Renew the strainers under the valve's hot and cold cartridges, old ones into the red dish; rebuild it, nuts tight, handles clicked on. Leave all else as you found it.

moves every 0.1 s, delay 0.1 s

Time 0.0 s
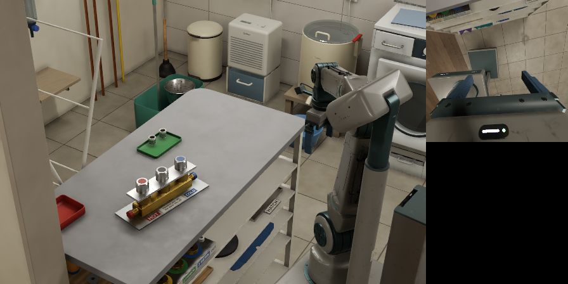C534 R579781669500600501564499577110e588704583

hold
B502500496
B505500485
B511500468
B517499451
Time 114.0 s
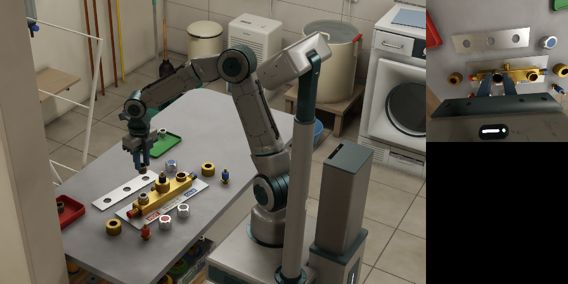C534 R438818690500600500570500572026e513716673

R448509478e459525508
R448510478
R448511478
R448513478
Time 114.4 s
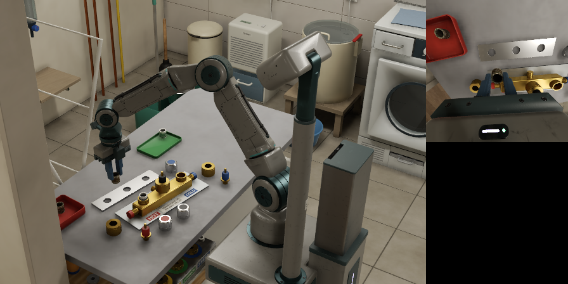C534 R417821681501600500569500572026e497726676

R448515478
R450517478500500501500
R452519479
R460519483
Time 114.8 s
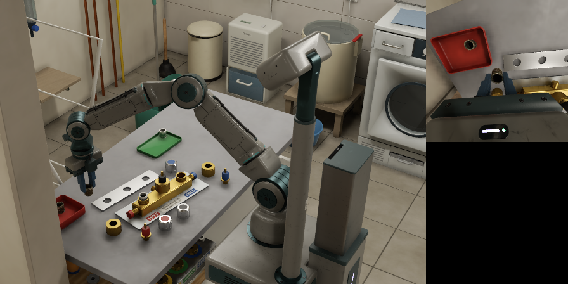C534 R396827672501600500569500572026e479739673

R470519488
R483514493
R493507497
hold
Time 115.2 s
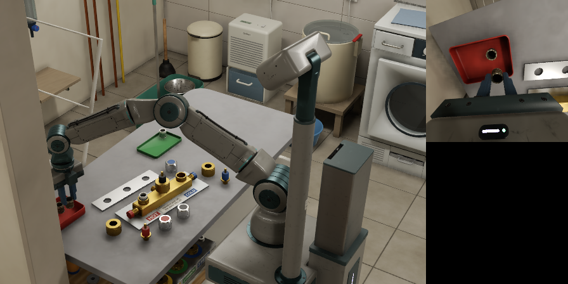C534 R383835667501600500569500572026e468752668

hold
hold
R500509500
R500519500
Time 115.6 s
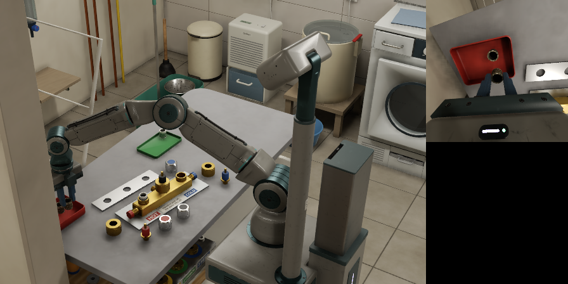C534 R382835667500600500569500572026e467752668

R500523500
R500518500e497509505
R500510500
hold
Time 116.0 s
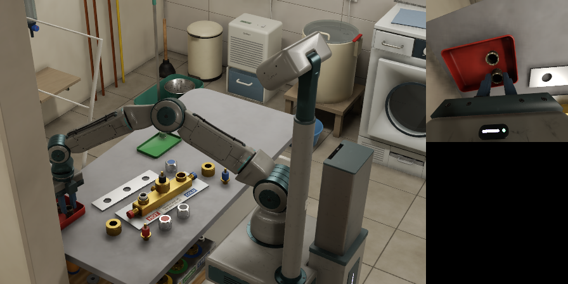C534 R382843666500600500569500572026e466755669

hold
hold
R501500501500500500516
hold
hold
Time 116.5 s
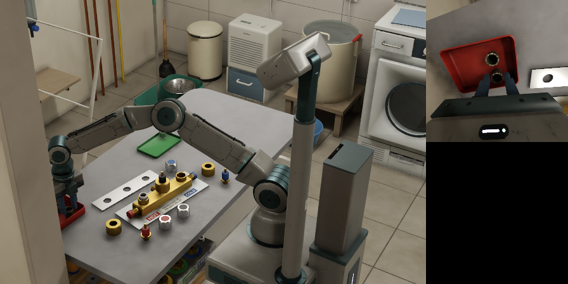C534 R382843667500600500569500572042e466756670

hold
R501494501
R502484504
R508477514
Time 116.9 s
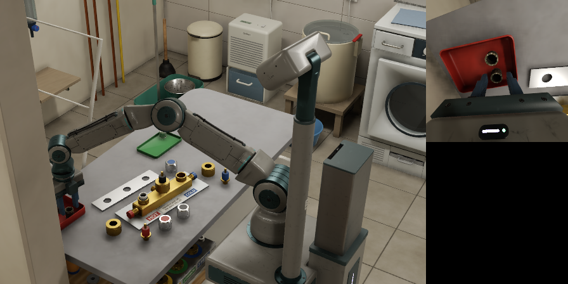C534 R383842667500600500569500572042e466755670

R516478529
R524483542
R527488549
R528492551
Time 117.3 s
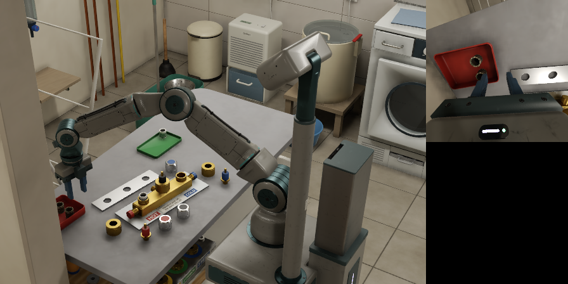C534 R388835677500600500569500572042e472749674

R529495552
R530496552e525492526
R529497552
R529498552
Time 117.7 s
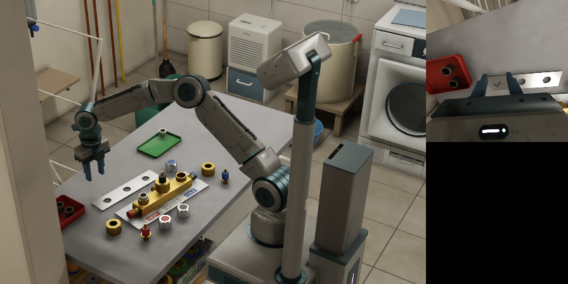C534 R402832700500600500569500572042e482744684

R529499552
R529500551
R529501552
R528501552e520505523
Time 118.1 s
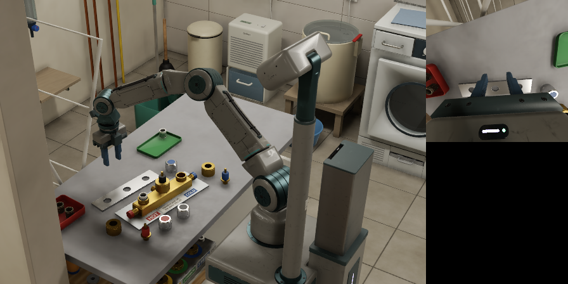C534 R414832721500600500569500572042e491742693

R529502552
R529502552
R529503552500500500500
R528503552
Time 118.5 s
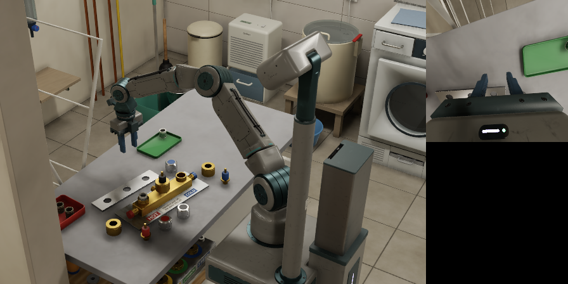C534 R426832742500600500569500572042e499745701

R529504552
R529504551
R529505551
R528505551
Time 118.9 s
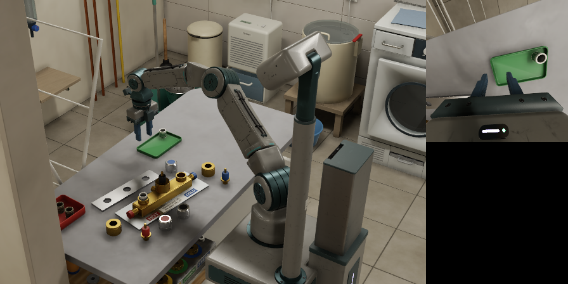C534 R438834763500600500569500572042e504750709

R527507550e509529521
R524508544e507529518
R519509534
R511506521
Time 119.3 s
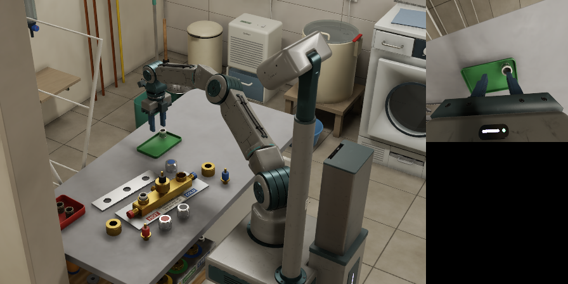C534 R448837780500600500569500572042e507761717

R505503509
hold
R500500500
hold
R500501500
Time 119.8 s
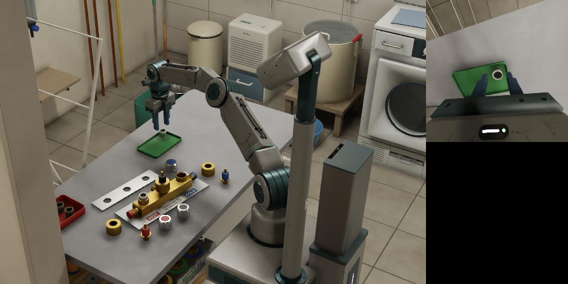C534 R451838785501600500569500572042e507766719

R502505499
R504510498500500501500
R504513498
R502511499
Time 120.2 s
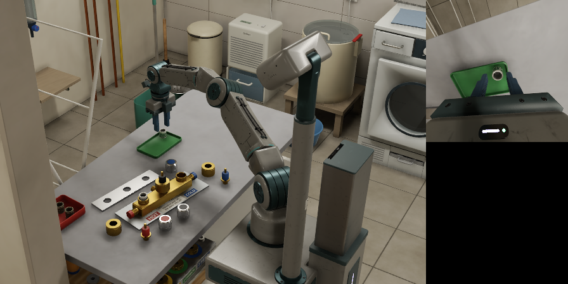C534 R451840785501600500569500572042e508765719

R500507499
hold
R500500500
hold
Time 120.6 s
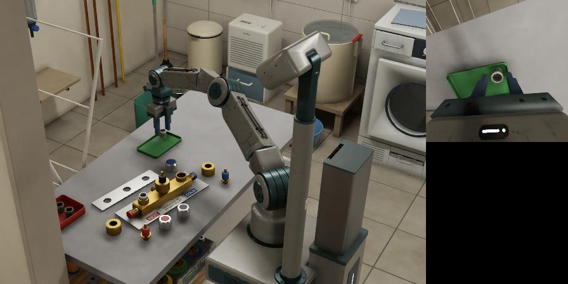C534 R452844784500600500569500572042e509765720

hold
R500500500500500500480
hold
hold
hold
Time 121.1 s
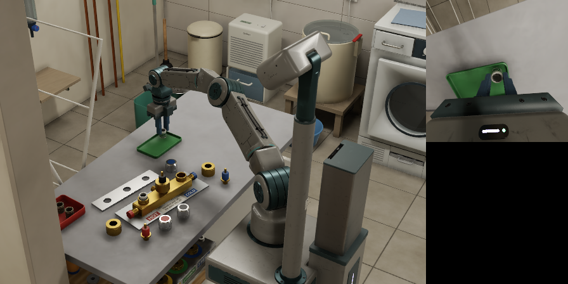C534 R452843784500600500569500572026e509766720

R501497496
R503492489
R506487477
R509485464
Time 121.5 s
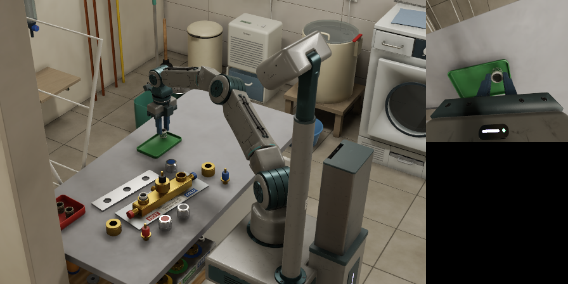C534 R453842782500600500569500572026e510763719

R512484455
R513484450
R514485448
R513486447499500499500
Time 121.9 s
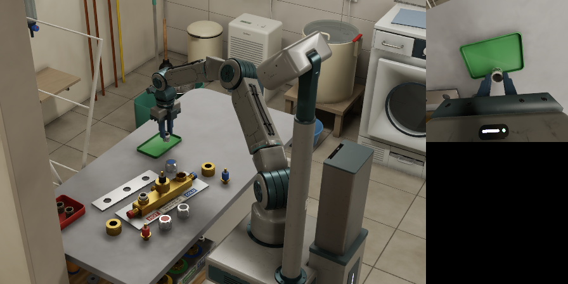C534 R457835764499600501569500572026e518744711

R513487447
R513488447e515468471
R514489447e515470470
R514489447e514471468
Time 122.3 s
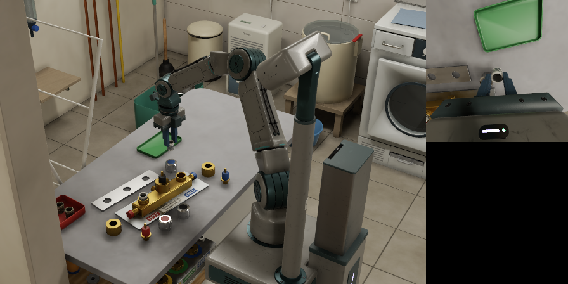C534 R462830742500600500569500572026e524729699

R514490447e511473466
R513492446e510475465
R514494447e509478465
R513496449500500499500e508481465
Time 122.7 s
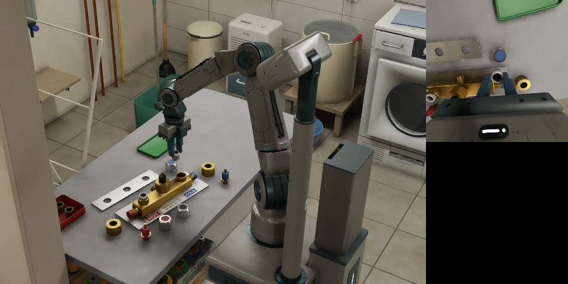C534 R467826721499600500569500572026e529718685

R511500457
R508505467
R505507480
hold
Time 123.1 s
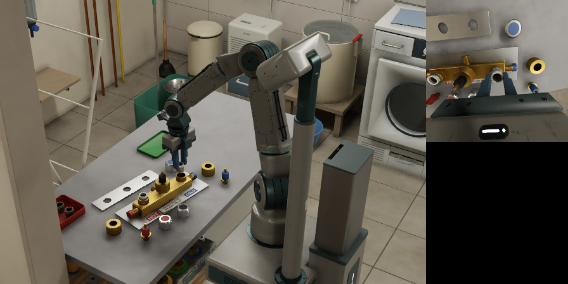C534 R471827705500600500569500572026e531712674

hold
R500500501
hold
R500501500
R500504500
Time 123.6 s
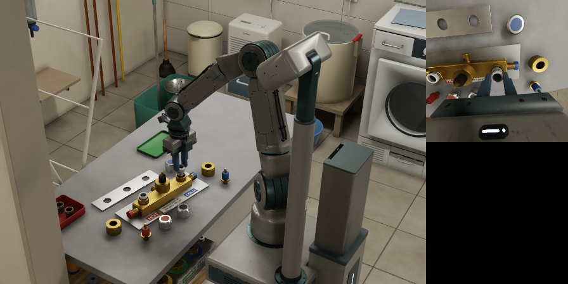C534 R471828704500600500569500572026e531711673

R499508500
R499511501
R500511501
R500510500
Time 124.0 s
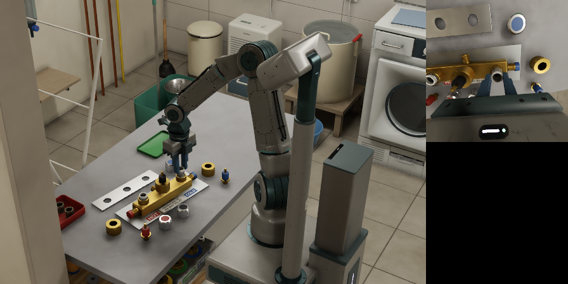C534 R471830704500600500569500572026e530712675

R500509500
R500506500
hold
hold
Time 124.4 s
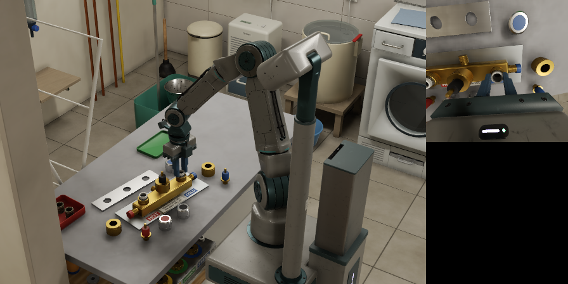C534 R471833704500600500569500572026e529713677

R500502501
R500501501
hold
hold
R500500500
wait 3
R500500500500500500516
hold
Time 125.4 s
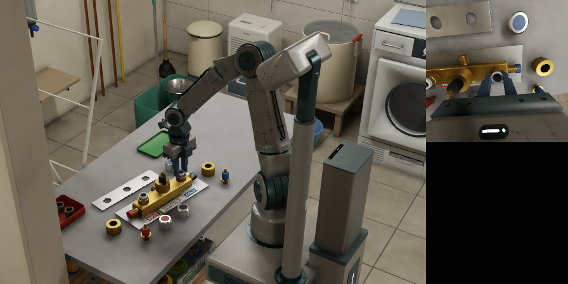C534 R471833704500600500569500572026e529713676

hold
hold
R500497500
R501489501
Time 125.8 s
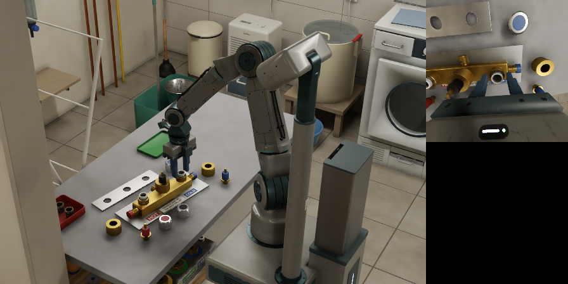C534 R471833704500600500569500572042e529713676

R506483502
R516483504
R527487506
R538492508
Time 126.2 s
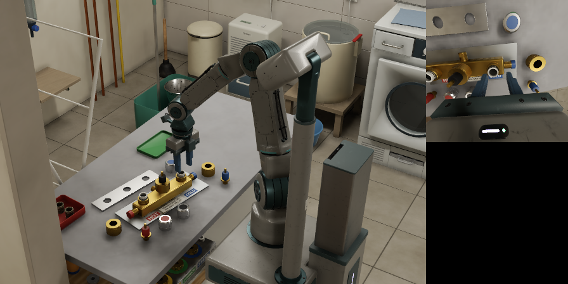C534 R475827705500600500569500572042e532711672

R545496510
R549501511
R548504511
R545507510
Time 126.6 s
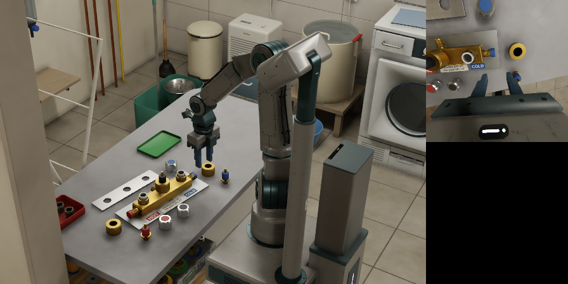C534 R493826709500600500569500572042e539707664

R540509509500501500500
R530511507
R519510505
R508506502
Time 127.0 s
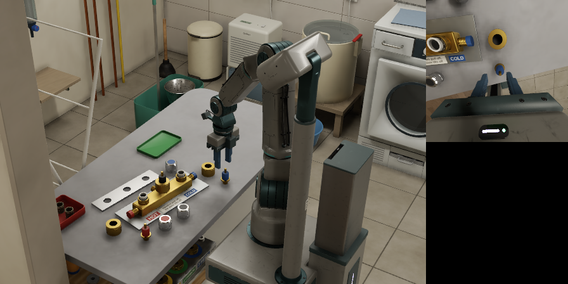C534 R508830712500600500570500572042e542707662

hold
hold
hold
R500509500
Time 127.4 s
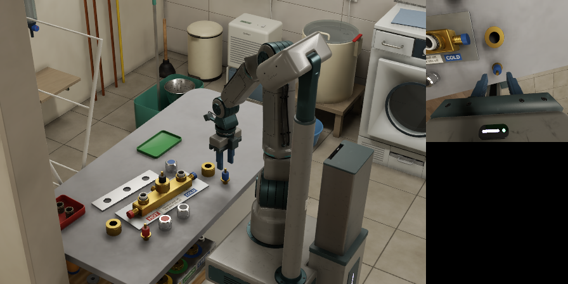C534 R509831712500600500570500572042e543707663

R500519500
R500525501
R500524501
R500520500e500508522
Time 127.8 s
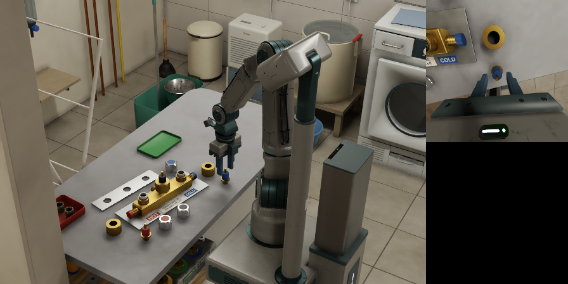C534 R509838712500600500570500572042e543709669

R500515499
R500508500
hold
hold
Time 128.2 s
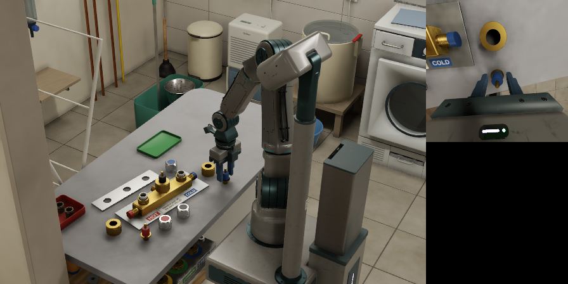C534 R509844712500600500570500572042e542711676

hold
R501500500500500500460
R500500500500500500460
R500500500500500500467
hold
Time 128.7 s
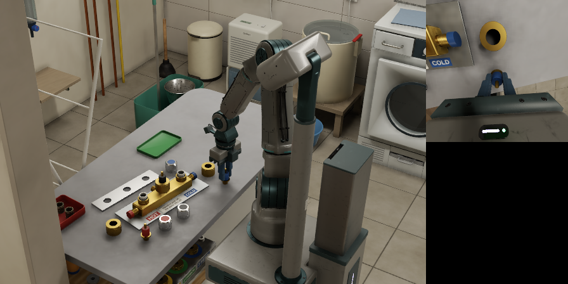C534 R509844712500600500570500572022e542711676

R500498500
R498492499
R493484498
R483477496
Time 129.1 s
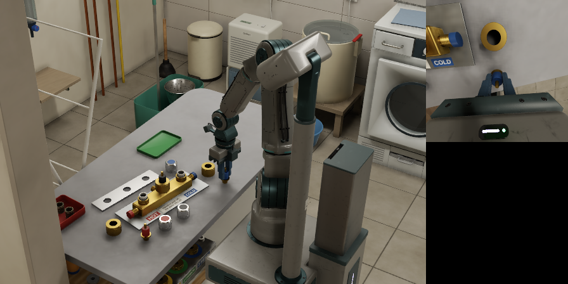C534 R508842712500600500570500572022e543711675

R473472494
R464471492
R459473490
R455476489
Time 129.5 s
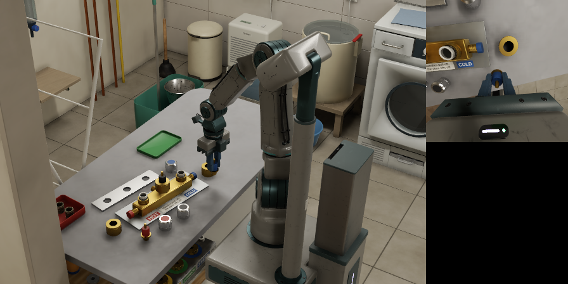C534 R497831710500600500570500572022e540708667

R454478490
R455483490
R459489490
R469498492
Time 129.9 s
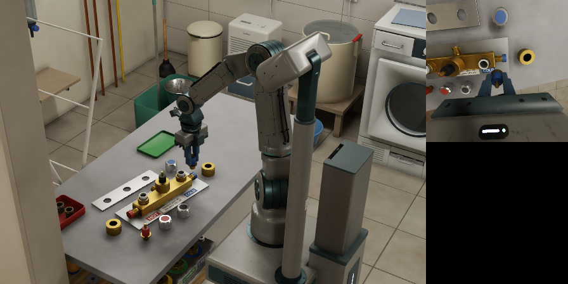C534 R479823705500600500570500572022e536708665

R479505495
R490506498
hold
hold
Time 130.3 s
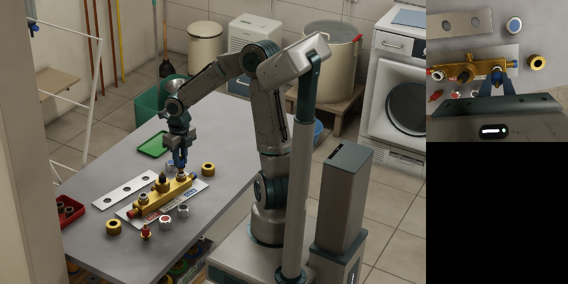C534 R471824704500600500570500572022e531710670

hold
hold
R500506500
R500512500
R500516500
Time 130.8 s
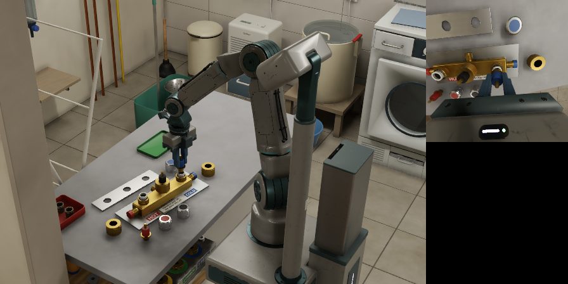C534 R471824704500600500570500572022e531710670

R500514500
R500508500
hold
hold
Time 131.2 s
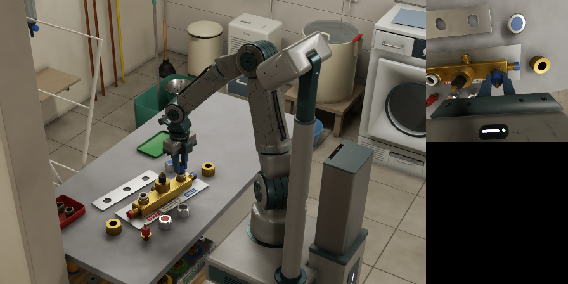C534 R471830704500600500570500572022e529712673

R500500500
hold
hold
hold
R500500500500500500540
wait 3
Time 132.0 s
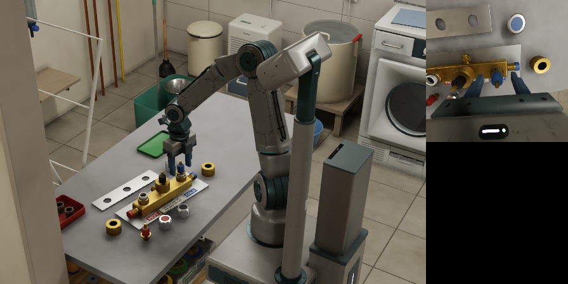C534 R471830704500600500570500572062e529712673

R500496500
R500486500
R501476501
R502470501
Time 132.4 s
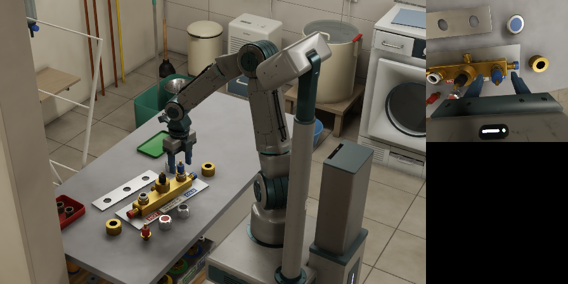C534 R471826704500600500570500572062e530711672

R505471505
R514479514
R524490524
R532503532
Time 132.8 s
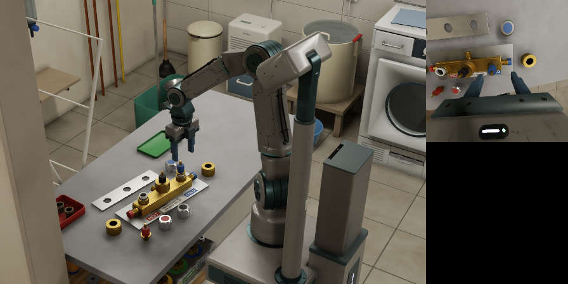C534 R475816707500600500570500572062e534708665

R535513534
R534523533
R530531529
R523538524e506514535
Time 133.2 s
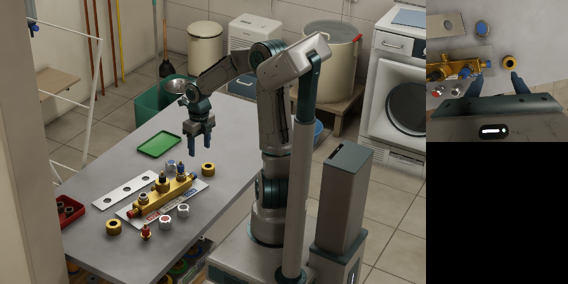C534 R489822720500600500570500572062e537709669

R516539517
R509534509
R504524503
R500512500
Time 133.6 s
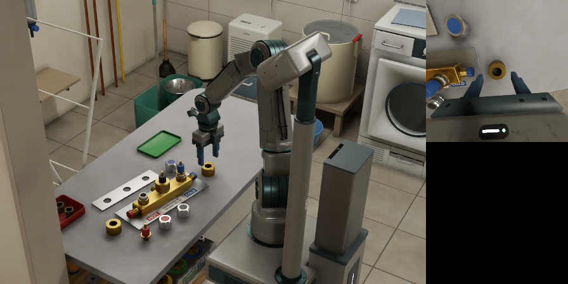C534 R495837726500600500570500572062e539715682

R501503501500500500500
hold
hold
R499511500
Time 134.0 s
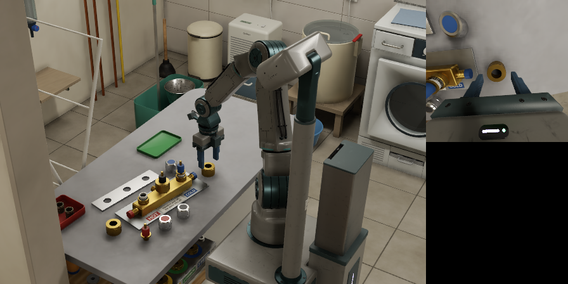C534 R495839726500600500569500572062e538716684

R498522501
R499526501
R500519501
R500510499
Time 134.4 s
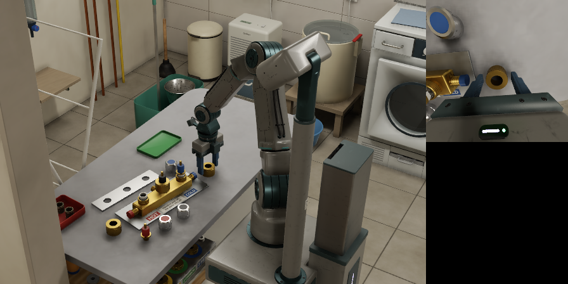C534 R494847727500600499569500572062e536719689

hold
hold
hold
R500500500500500500460
R500500500500500500460
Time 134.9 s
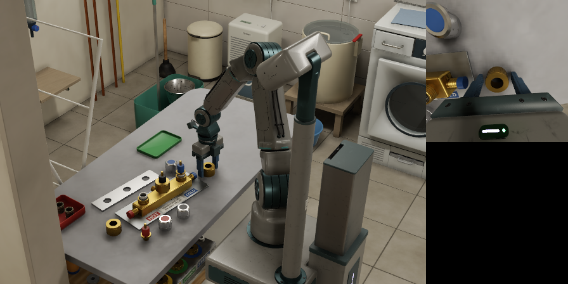C534 R494848726500600500569500572062e535720690

R500500500500500500460
R500500500500500500490
R500496500500494500490
R500490500500485500490
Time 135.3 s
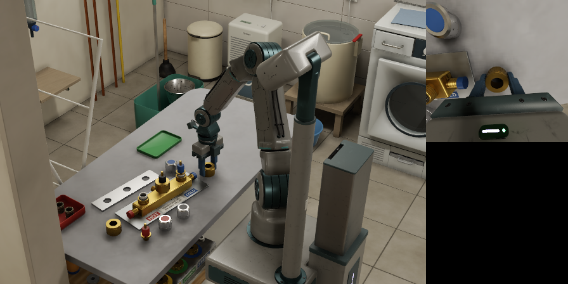C534 R494848726500600500569500572046e535720690

R499480499500472500500
R498471498500459500500
R496464495500451500500
R493461492500448500500e521490484
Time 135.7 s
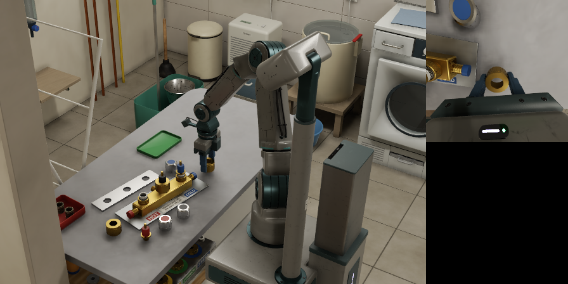C534 R494841726500600500540500592046e540718687

R489462488499448500500
R485465485499448500500
R481469481499448500500
R477472477499448500500
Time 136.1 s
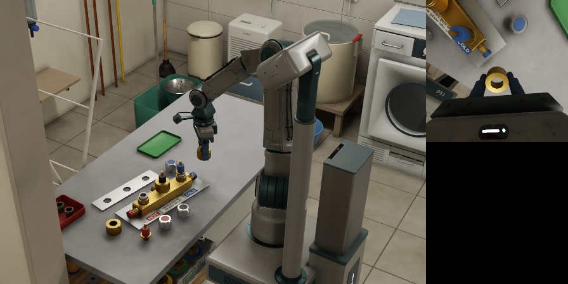C534 R490826722500600500469500595046e546714680

R475477475499448500500e505500499
R474483474499448501500e505503506
R475489475499448501500e504507513
R477494477499448500500e502510519
